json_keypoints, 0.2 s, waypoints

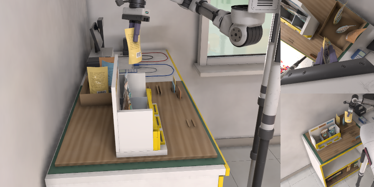R 670 185 261, 7 25 -97, 93 -36 -3, 14. Base. Camera 231 1289 527, 32 -86 -40, -94 -34 -3
{"arm": {"points": [661.6, 155.0, 377.4, 653.9, 190.7, 261.8, 685.6, 178.5, 260.9]}, "base": [0.0, 0.0, 0.000]}

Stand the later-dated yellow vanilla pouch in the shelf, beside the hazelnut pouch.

{"arm": {"points": [595.9, 225.9, 406.5, 604.7, 263.8, 291.9, 625.3, 239.0, 289.8]}, "base": [-0.6, 0.3, 0.000]}
